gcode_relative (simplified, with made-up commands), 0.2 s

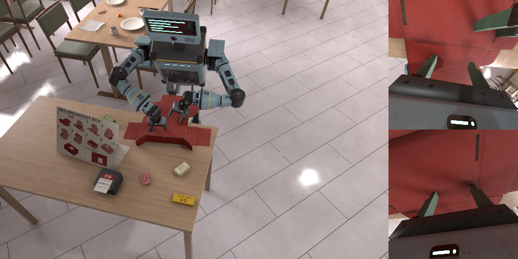R 478 -86 17, -24 -2 -97, 3 -100 1, 78. L 391 10 40, 2 -43 -90, 2 -90 43, 75. Base. Camera 1657 312 1410, -65 -9 -76, -13 99 0

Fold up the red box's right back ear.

T1 G91 G1 X-0.5 Y0.3 Z-0.9 A0.0 B0.0 C0.0 S79.9
T2 G91 G1 X-0.5 Y10.0 Z16.8 A3.9 B-0.1 C0.0 S56.0
